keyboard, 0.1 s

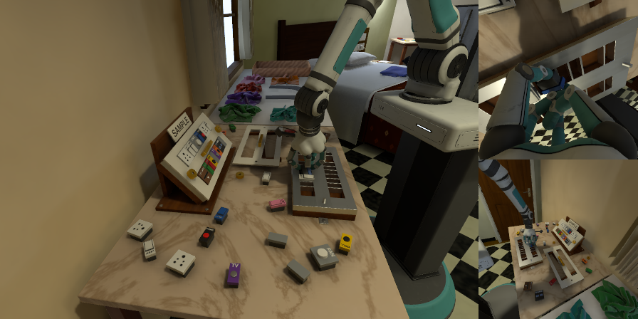R 208 450 710, 11 96 26, 99 -14 10, 24, tips 0 -29 147, -20 7 91, 8 13 147, -9 14 147, 14 4 117. Base. Camera 1294, -2 51 86, 100 5 0

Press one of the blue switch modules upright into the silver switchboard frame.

> x15
